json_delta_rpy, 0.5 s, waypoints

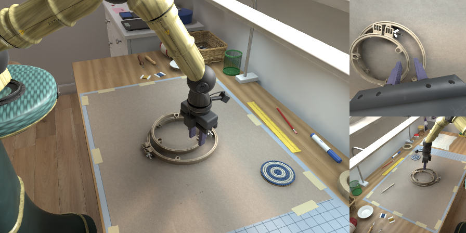R 579 -137 809, 5 13 -99, 34 -93 -11, 32. Camera 270 -787 1394, 28 77 -58, 94 -34 0

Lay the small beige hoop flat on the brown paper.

{"arm": {"position": {"x": 2.4, "y": 5.0, "z": -34.7}, "rotation": {"roll": 0.4, "pitch": 0.0, "yaw": 0.2}}}
